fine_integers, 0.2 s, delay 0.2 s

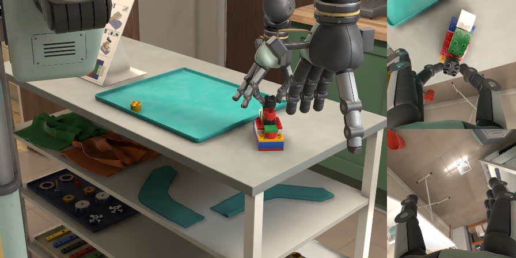R 383 -551 345, 0 0 -100, 0 100 0, 126, tips 0 -75 145, 23 74 147, 0 74 147, -23 74 147. L 577 84 127, -5 0 -100, 100 -1 -5, 26, tips 0 23 145, 23 -84 143, 0 -21 146, -23 -78 145. Base. Camera -42 -1297 702, 26 88 -40, 96 -29 -1
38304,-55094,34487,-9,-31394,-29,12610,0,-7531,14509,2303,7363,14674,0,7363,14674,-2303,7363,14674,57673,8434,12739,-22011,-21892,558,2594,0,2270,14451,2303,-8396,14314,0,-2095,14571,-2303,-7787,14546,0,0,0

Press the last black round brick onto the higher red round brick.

38303,-55082,34498,-8,-31399,-30,12610,0,-7529,14510,2303,7361,14675,0,7361,14675,-2303,7361,14675,57671,8439,11572,-21950,-21968,390,1101,0,1022,14061,2303,-8908,13963,0,-296,13934,-2303,-7778,14553,-2,-2,-2
